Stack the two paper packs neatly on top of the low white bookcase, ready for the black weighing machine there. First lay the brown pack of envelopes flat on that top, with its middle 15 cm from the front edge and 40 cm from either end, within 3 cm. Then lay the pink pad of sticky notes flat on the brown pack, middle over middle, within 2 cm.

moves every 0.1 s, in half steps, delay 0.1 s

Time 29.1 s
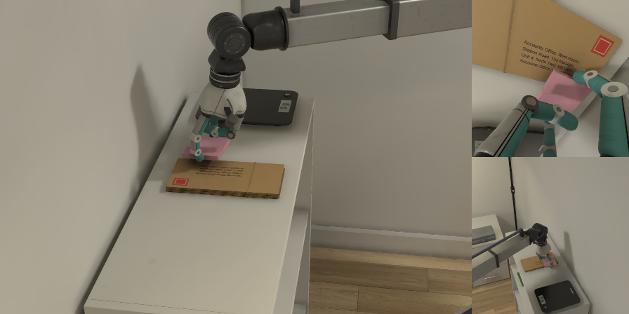C530 R483694592488599504405487530069t500528603i542522647m454524647e512633600

R545498429500482500500
R536500445498486499500
R520500470498492499500
hold
hold
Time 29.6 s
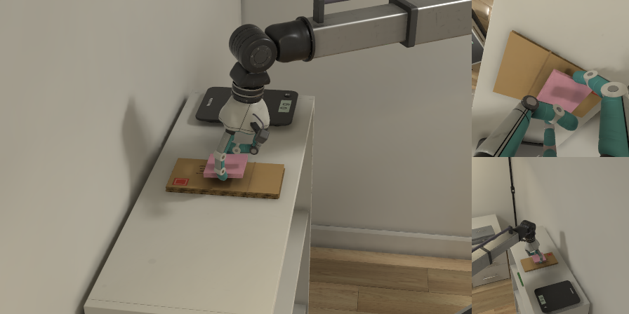C530 R492694577488599502402487517069t500528603i542522647m454524647e522633587

hold
R500500500
R500508500e499508497
R500520500e499520497
R500526500e499526497
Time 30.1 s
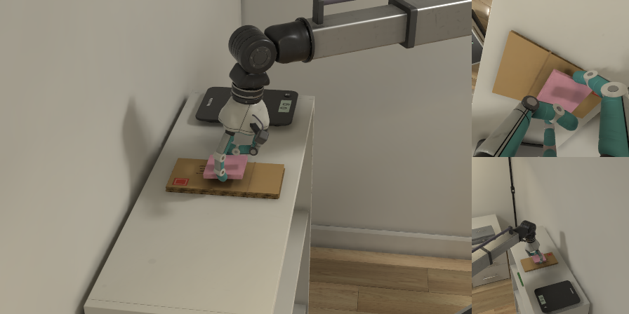C530 R492695578488599502402488518069t500528603i542522647m454524647e522634587

R500518500e499518497
hold
hold
hold
hold
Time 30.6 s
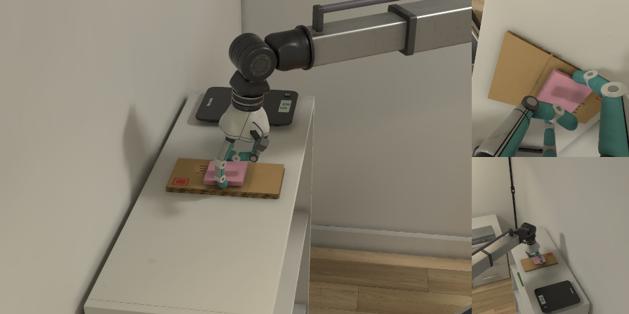C530 R492698577488599502402488518069t500528603i542522647m454524647e522637587

Rt500500499i509505500m491505499
hold
Ri509505500m491505499
Ri508506499m494504499
Rt500500501m497504500
Ri504504500
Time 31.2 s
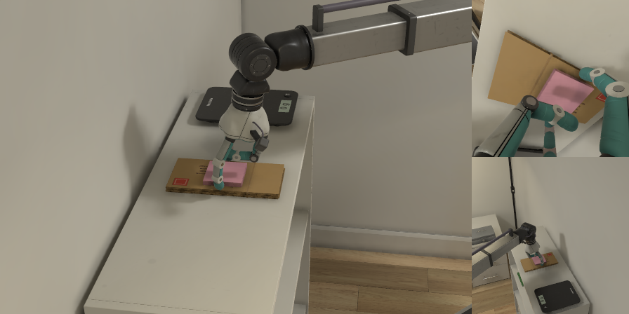C530 R492698577488599502402488518085t500528602i552528647m444530646e522637587

Rt500500499
hold
Rt500499500
Rt500498500
hold
Rt500499499
Rt500500498
R500492500t500500497e499492497
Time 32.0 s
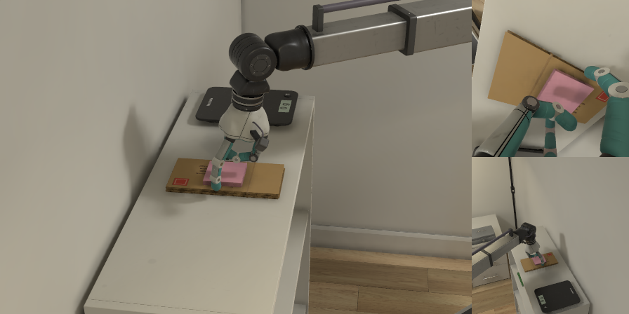C530 R492698577488599502402488518089t500526601i556532647m443533646e522637587

R500476500t500500497e499476497
R500460500e501462498
R500448500e501456498
R500440500t500501500e504454498
R500444500e503456499
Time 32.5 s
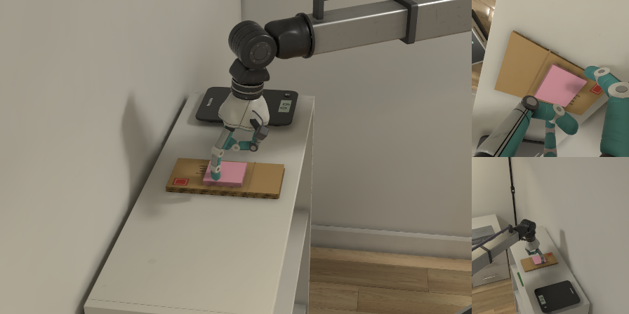C530 R492691577488599502402487518089t500526598i556532647m443533646e522630587

R500442500501500498500t500499499e501456498
R500444500t500499500e499456497
R500450500t500499499e498456499
R500464500t500499499e497464501
Rt500500498
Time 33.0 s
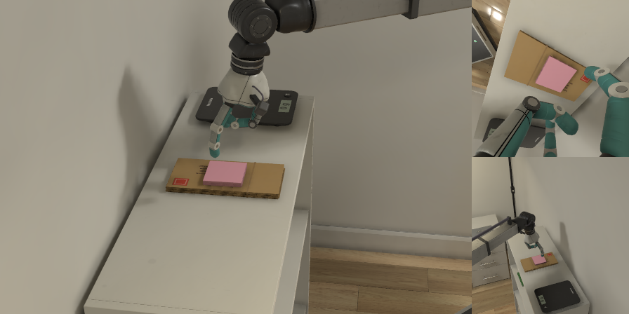C530 R492679577487599502402487517089t500526597i556532647m443533646e522618586

Rt500500499
hold
hold
Rt500500501
Rt500497510i502501500m499501500
Rt500476538i506503501m495503501
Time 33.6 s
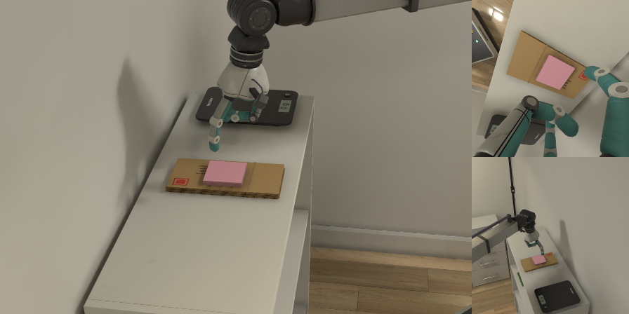C530 R492677577488599502402488517089t500526596i556532647m443533646e522616586

Rt500439552i510506501m490506501
Rt500407538i512507500m489507500
Rt500421513m492505499
Rt500452496
Rt500481495
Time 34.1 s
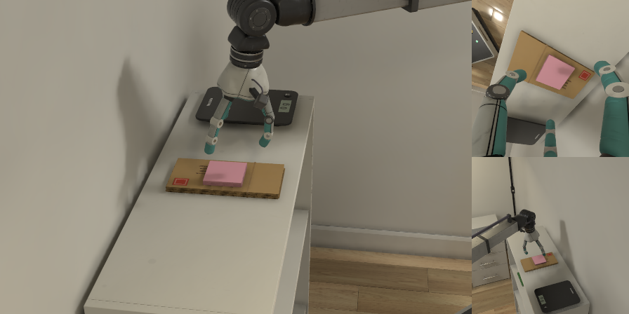C530 R492677577488599502402488517134t500437652i570540647m430540647e522616586

Rt500493497
hold
hold
hold
hold
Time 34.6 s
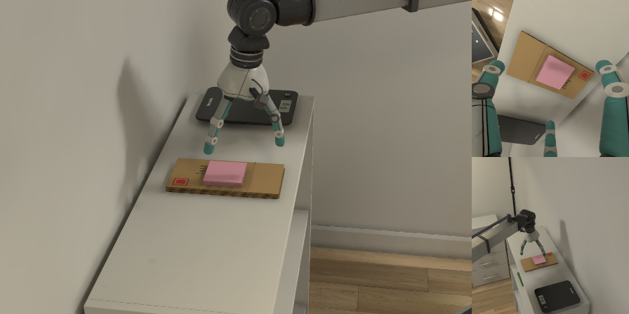C530 R492677577488599502402488517142t500418646i571541647m429541646e522616586

hold
hold
hold
hold
hold
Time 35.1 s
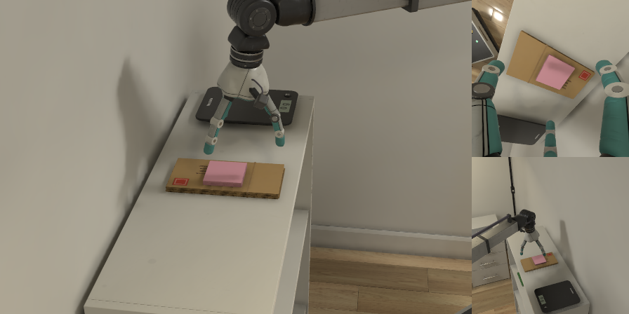C530 R492677577488599502402488517142t500418646i571541647m429541646e522616586

hold
hold
hold
hold
hold
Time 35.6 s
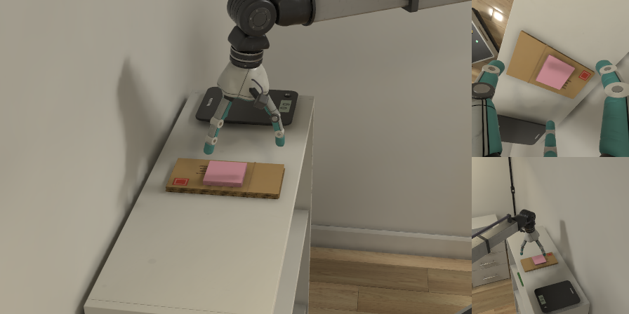C530 R492677577488599502402488517142t500418646i571541647m429541646e522616586

done
